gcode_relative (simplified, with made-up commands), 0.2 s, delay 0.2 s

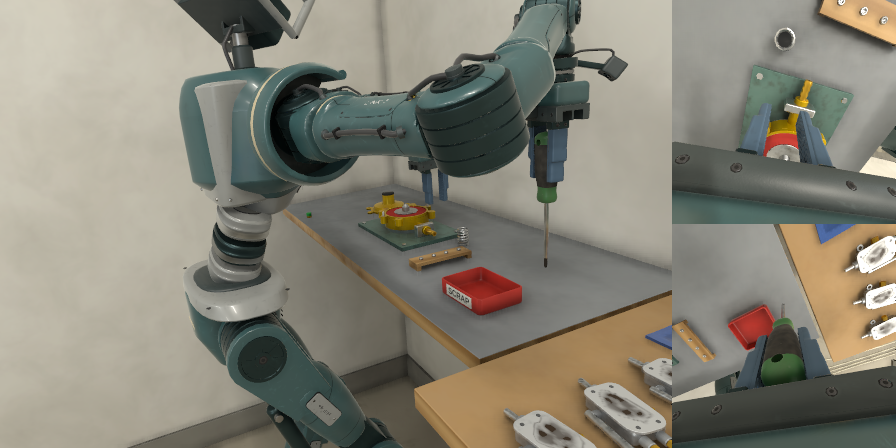R 319 -418 229, -2 -1 -100, -32 -95 2, 32. L 433 -23 103, 0 -1 -100, -100 5 0, 30. Base. Camera -234 -866 380, 41 87 -29, 88 -46 -11

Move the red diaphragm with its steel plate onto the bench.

T1 G91 G1 X0.0 Y0.0 Z0.0 A0.0 B0.0 C0.0 S0.0
T2 G91 G1 X-7.3 Y36.5 Z-2.6 A0.4 B0.0 C-0.9 S29.8
